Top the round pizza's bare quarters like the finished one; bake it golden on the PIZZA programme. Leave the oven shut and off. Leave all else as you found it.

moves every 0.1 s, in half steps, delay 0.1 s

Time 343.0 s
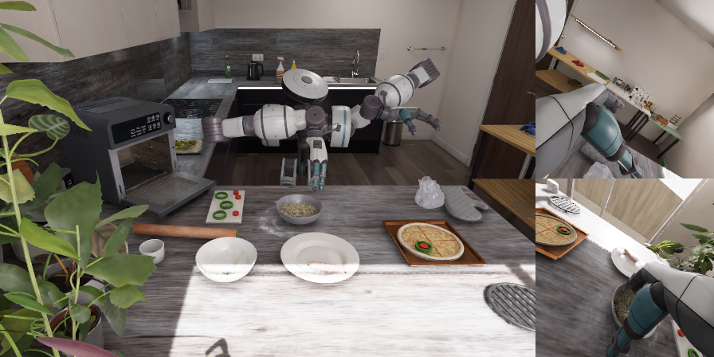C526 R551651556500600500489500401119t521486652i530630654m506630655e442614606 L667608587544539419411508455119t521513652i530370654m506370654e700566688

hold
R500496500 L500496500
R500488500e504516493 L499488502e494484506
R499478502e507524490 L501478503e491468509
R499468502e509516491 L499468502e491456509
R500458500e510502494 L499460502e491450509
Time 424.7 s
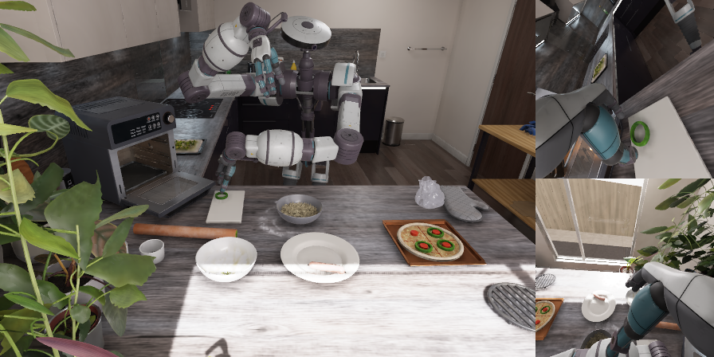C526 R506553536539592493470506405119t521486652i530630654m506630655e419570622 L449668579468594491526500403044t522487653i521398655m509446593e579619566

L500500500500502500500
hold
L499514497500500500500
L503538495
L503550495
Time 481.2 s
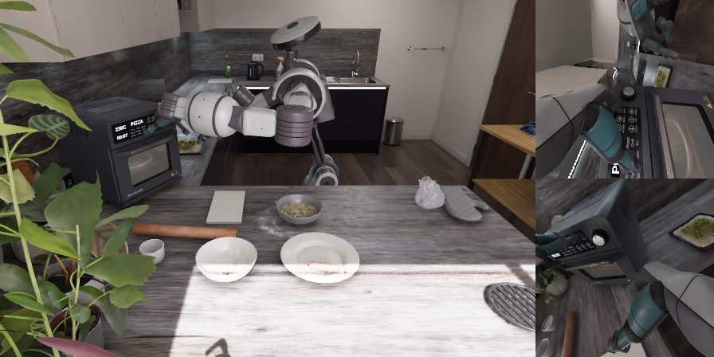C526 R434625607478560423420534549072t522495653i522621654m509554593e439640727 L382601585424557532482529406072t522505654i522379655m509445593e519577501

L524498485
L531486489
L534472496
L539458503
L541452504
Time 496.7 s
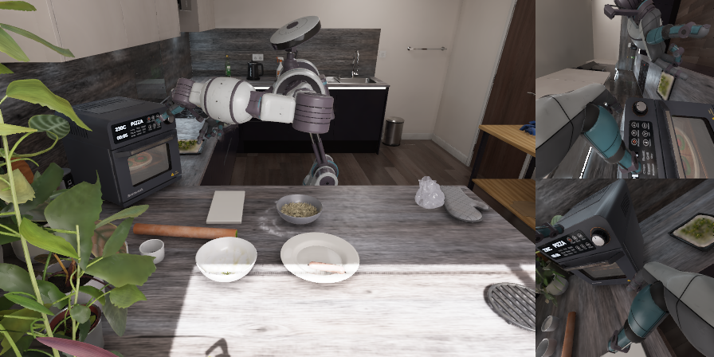C526 R434625607478560423420534549072t522495653i522621654m509554593e439641728 L396589584424557531483528406072t522505654i521379655m509445593e534568501

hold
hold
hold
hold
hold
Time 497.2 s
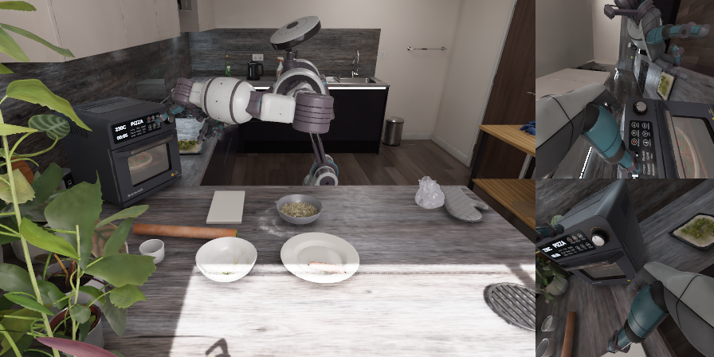C526 R434625607478560423420534549072t522495653i522621654m509554593e439641728 L396589584424557531483528406072t522505654i521379655m509445593e534568501

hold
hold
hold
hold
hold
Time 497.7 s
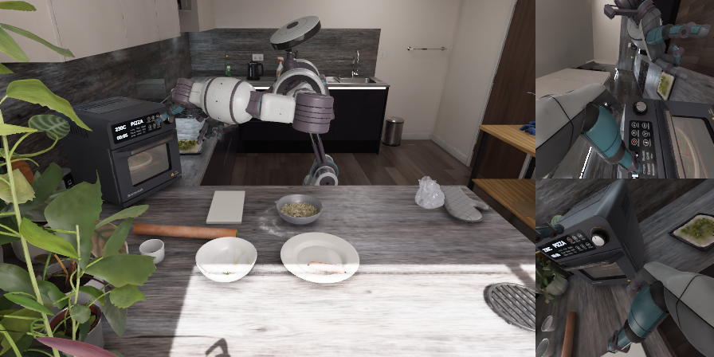C526 R434625607478560423420534549072t522495653i522621654m509554593e439641728 L396589584424557531483528406072t522505654i521379655m509445593e534568501

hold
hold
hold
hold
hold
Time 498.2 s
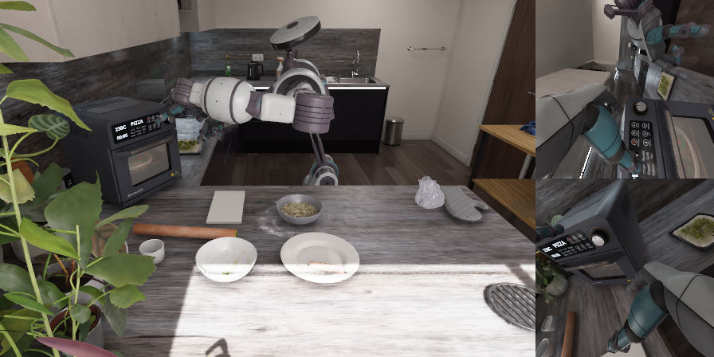C526 R434625607478560423420534549072t522495653i522621654m509554593e439641728 L396589584424557531483528406072t522505654i521379655m509445593e534568501

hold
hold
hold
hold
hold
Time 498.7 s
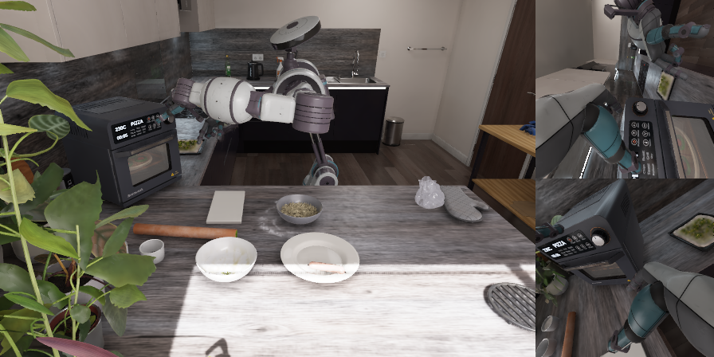C526 R434625607478560423420534549072t522495653i522621654m509554593e439641728 L396589584424557531483528406072t522505654i521379655m509445593e534568501

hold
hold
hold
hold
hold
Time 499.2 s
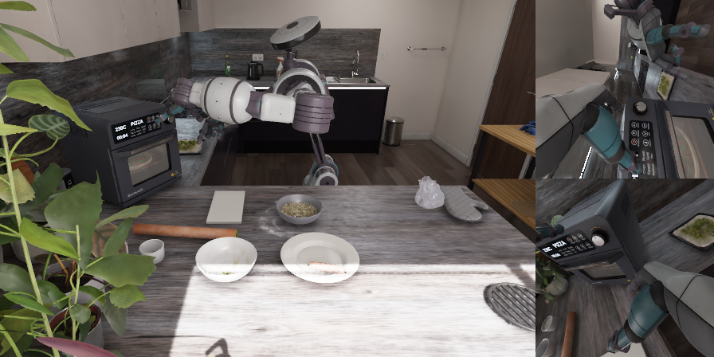C526 R434625607478560423420534549072t522495653i522621654m509554593e439641728 L396589584424557531483528406072t522505654i521379655m509445593e534568501

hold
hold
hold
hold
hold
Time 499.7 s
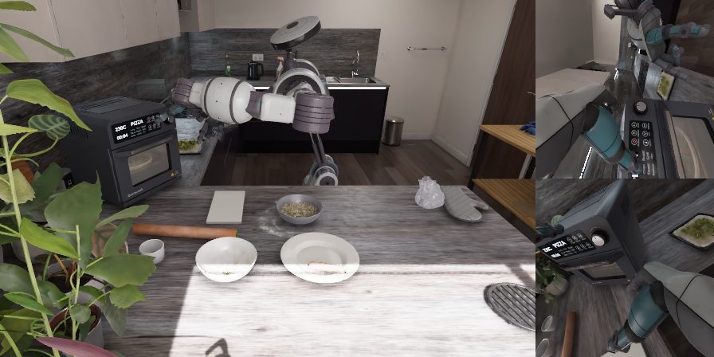C526 R434625607478560423420534549072t522495653i522621654m509554593e439641728 L396589584424557531483528406072t522505654i521379655m509445593e534568501

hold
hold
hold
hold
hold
